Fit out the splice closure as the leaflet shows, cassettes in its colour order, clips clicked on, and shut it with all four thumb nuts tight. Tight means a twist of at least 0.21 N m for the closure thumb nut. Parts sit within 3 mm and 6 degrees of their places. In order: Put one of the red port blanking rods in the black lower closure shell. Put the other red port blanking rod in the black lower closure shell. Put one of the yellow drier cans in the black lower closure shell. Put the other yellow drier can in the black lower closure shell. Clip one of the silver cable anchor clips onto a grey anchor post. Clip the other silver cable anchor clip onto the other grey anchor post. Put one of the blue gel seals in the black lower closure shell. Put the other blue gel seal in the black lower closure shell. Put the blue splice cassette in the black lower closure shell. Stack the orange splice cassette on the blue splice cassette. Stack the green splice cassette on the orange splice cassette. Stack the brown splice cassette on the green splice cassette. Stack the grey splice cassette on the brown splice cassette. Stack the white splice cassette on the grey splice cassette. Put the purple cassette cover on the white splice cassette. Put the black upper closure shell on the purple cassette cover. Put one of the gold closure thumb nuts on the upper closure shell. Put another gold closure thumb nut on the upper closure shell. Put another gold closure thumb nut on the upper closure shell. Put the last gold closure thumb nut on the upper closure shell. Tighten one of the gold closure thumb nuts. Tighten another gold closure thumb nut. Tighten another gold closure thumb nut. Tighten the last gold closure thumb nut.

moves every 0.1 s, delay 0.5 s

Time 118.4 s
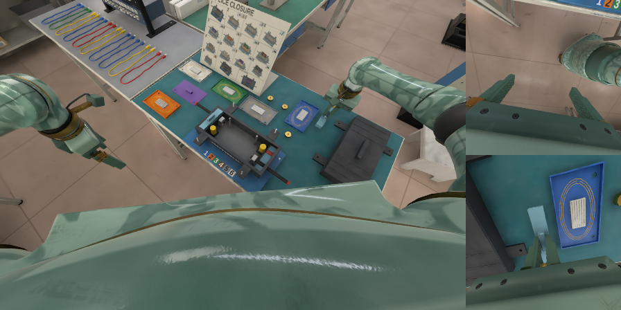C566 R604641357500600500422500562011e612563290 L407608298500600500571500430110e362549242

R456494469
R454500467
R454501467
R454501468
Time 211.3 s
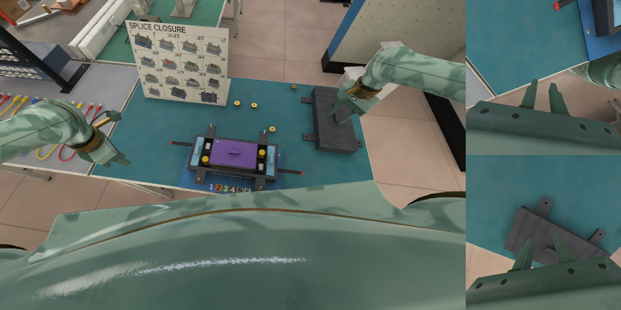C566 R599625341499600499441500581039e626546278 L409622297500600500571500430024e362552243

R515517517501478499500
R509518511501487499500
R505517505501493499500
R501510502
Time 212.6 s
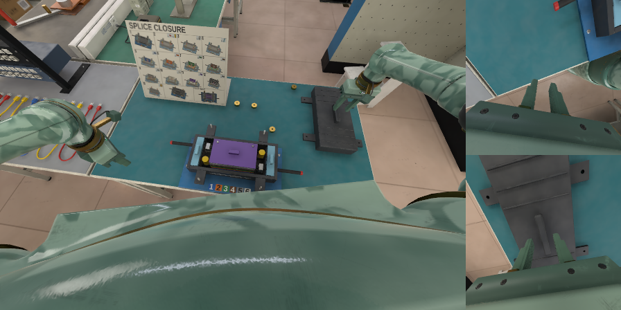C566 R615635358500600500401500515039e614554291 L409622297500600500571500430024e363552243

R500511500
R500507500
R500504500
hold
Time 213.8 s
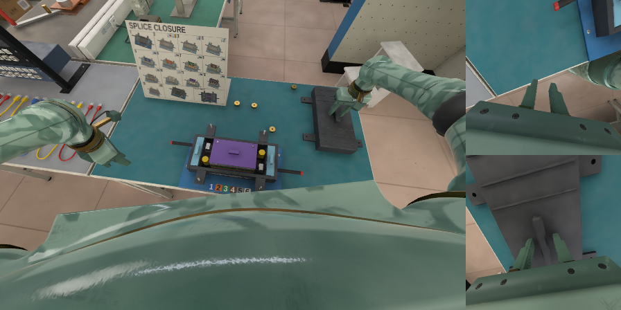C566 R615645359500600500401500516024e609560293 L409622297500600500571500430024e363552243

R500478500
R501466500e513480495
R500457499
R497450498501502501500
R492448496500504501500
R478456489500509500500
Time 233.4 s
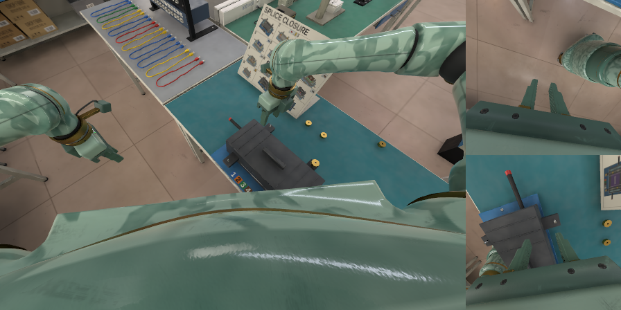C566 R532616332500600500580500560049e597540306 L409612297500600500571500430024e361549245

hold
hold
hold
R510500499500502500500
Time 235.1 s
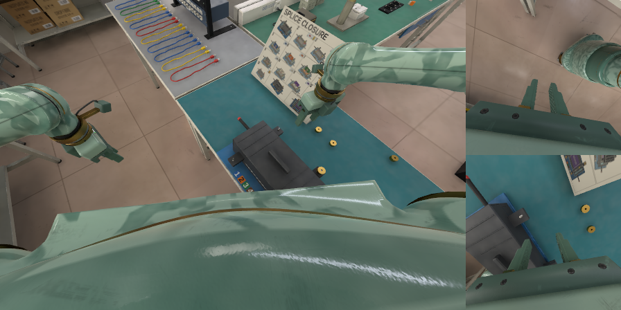C566 R566616329500600500595500530049e620539287 L409612297500600500571500430024e362549243

R545517496499517500500
R534529498500516500500
R520536499501513499500
R508538500501510499500
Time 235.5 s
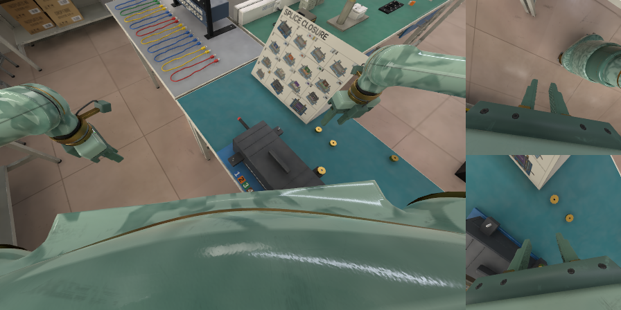C566 R588616327500600500600500503049e629538272 L409612297500600500571500430024e362549243

R501534500500508500500
R499530500500506500500e494506514
R499524500501504500500
R499517501501502500500
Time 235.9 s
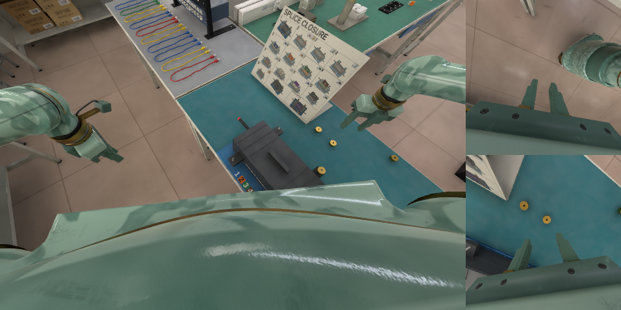C566 R607623326499600500597501478049e632539265 L409612297500600500571500430024e362549243

R499510500
hold
hold
hold
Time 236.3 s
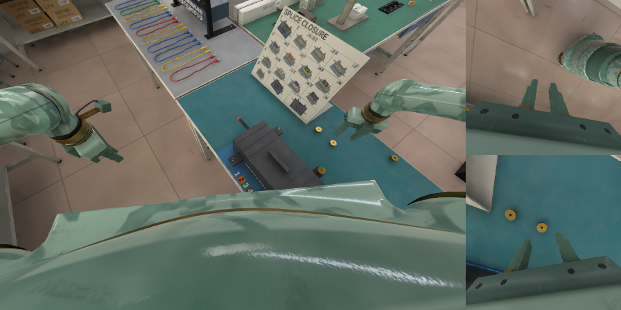C566 R610638325500600499594500465049e630542270 L409612297500600500571500430024e362549243

hold
hold
R500506500
R499513501500501500500
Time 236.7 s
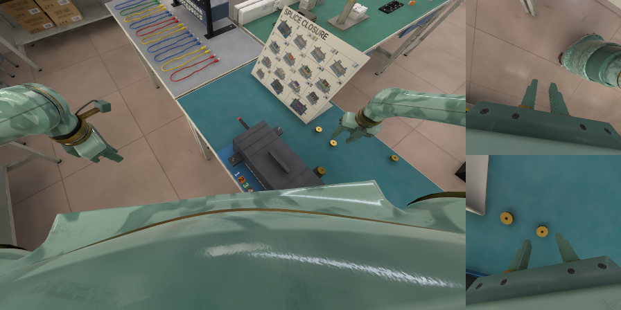C566 R609643326500600500593500464049e629544272 L409612297500600500571500430024e362548242

R499519502
R500521502500501500500
R500519501
R500514501
R500509500
R500505500
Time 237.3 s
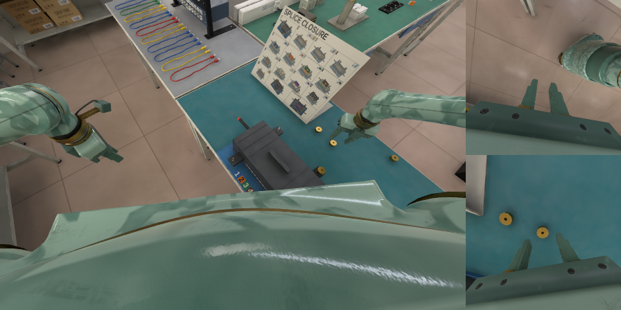C566 R609646326500600500593500463049e628545273 L409612297500600500571500430024e362549243

hold
hold
R500499499500500500460
R500500500500500500460
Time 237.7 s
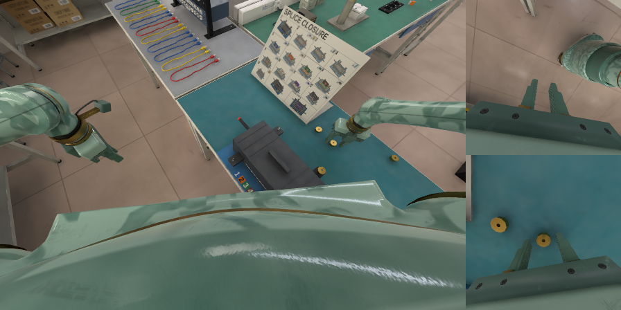C566 R609653326500600500593500462049e626549277 L409612297500600500571500430024e362549242

R500500500500500500460
R500500500500500500490
R500500500500500500490
R500500500500500500490
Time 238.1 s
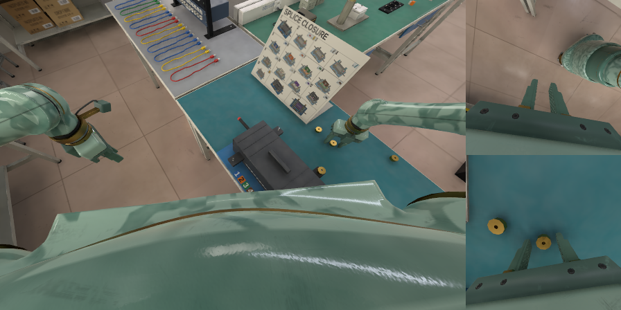C566 R609655327500600500593500462049e625549277 L409612297500600500571500430024e362549242

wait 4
R500490500
R500480499
R500470499
R500463499
R500456499
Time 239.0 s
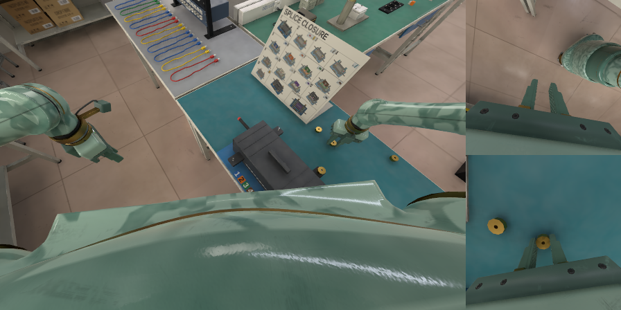C566 R609655327500600500593500462025e625549278 L409612297500600500571500430024e362549243

R500451499
R496448498
R490450497499499500500
R475461494
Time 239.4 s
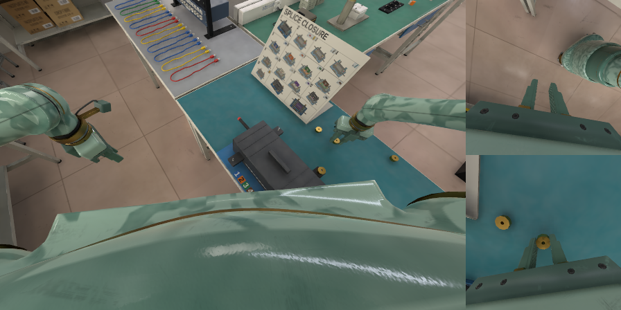C566 R609648327500600500593500462025e627546274 L409612297500600500571500430024e362549242

R460475491499498500500
R450488489499497500500e495496515
R447496489500497500500
R446499488500497500500
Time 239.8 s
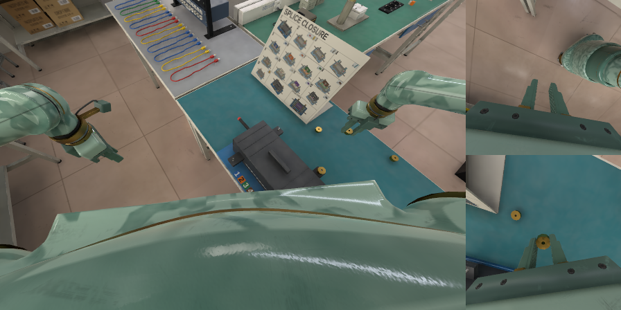C566 R608628326500600501593500462025e632540266 L409612297500600500571500430024e362549243

R446500487499497500500
R446500488499497501500
R446500488500497501500
R446500488500497501500
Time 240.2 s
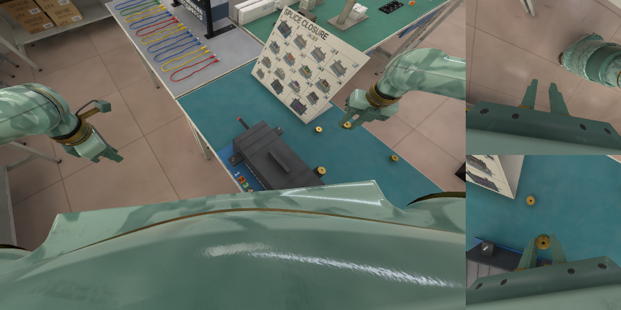C566 R594616323500600500594500465025e631537267 L409612297500600500571500430024e362549243

R447500488500497501500
R447500488500497501500
R446499488500497501500e461499538
R446499487500497500500
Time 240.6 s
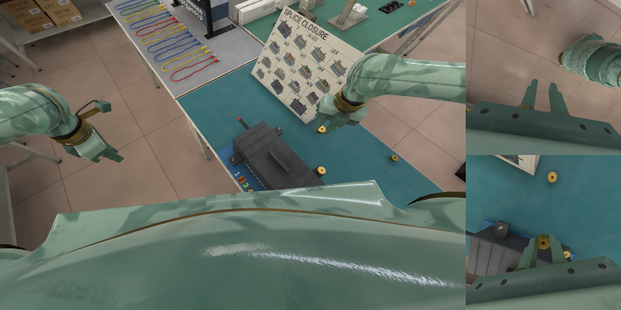C566 R571616319501600500595499469025e626538279 L409612297500600500571500430024e362549243

R447499487500497500500
R447499488500497501500
R447500489500497501500
R449501489500497501500
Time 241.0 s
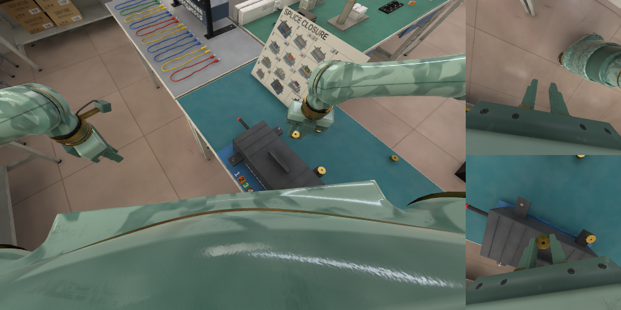C566 R548616314500600500596500473025e614539295 L409612297500600500571500430024e362549243

R453503489500497501500
R461510491
R470518493500499501500
R481523496500499501500
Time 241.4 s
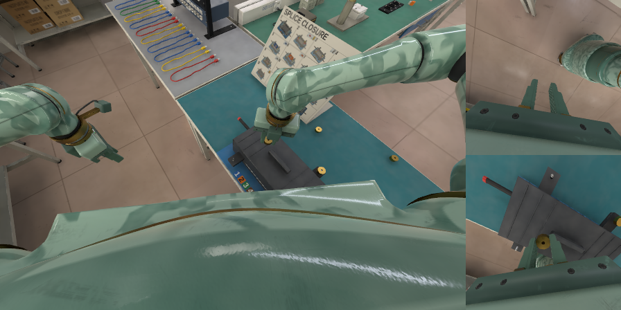C566 R525616309501600500597499477025e594539310 L409612297500600500571500430024e362549243

R490525498
R496522500500499500500
R499517500
R501510500
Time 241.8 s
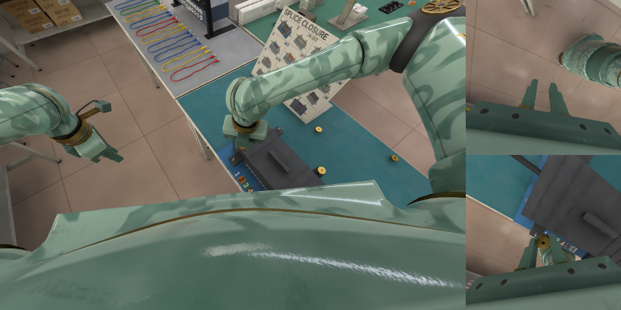C566 R506618305501600500598499481025e573541317 L409612297500600500571500430024e362549243

hold
hold
R500499500
hold
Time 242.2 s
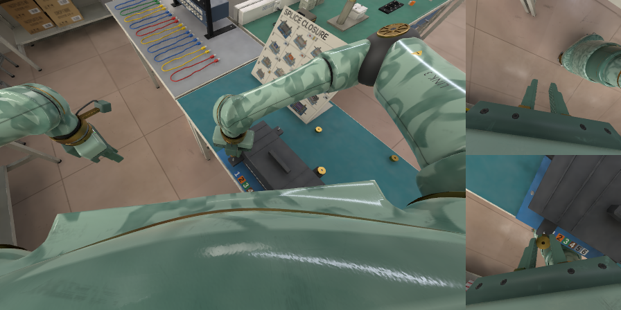C566 R500628304501600500598499482025e566549317 L409612297500600500571500430024e362549243

hold
hold
R500500499
R500501496
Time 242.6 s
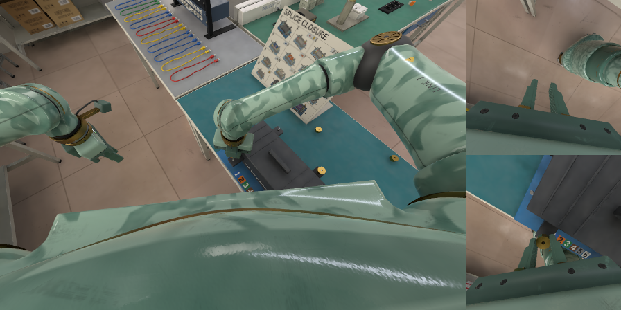C566 R500631304500600500598499482025e566551316 L409612297500600500571500430024e362549243

R500502494
R500502495
R500503498
R500504499
R500505500
R500505500
R500505500
